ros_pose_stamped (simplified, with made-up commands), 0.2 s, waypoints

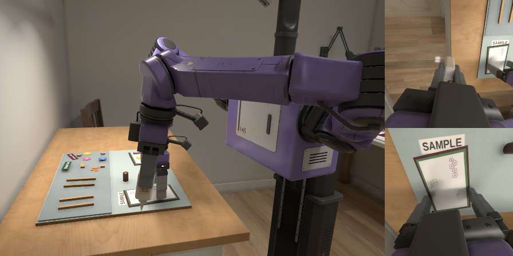R 411 -82 875, 0 0 -100, -7 -100 0, 91. L 512 159 1021, 12 -11 -99, -36 -93 6, 23. Base. Camera 664 687 1268, -41 -88 -25, -91 42 4
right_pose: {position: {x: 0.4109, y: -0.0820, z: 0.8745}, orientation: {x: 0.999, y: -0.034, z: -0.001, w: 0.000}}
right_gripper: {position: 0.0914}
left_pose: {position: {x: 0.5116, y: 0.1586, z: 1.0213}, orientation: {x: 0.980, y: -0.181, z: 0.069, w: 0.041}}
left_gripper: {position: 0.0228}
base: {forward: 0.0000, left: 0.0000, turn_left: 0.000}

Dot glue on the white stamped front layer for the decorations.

right_pose: {position: {x: 0.4157, y: -0.1038, z: 0.9160}, orientation: {x: 1.000, y: -0.005, z: -0.001, w: 0.001}}
right_gripper: {position: 0.0908}
left_pose: {position: {x: 0.5110, y: 0.1586, z: 1.0219}, orientation: {x: 0.980, y: -0.181, z: 0.070, w: 0.041}}
left_gripper: {position: 0.0000}
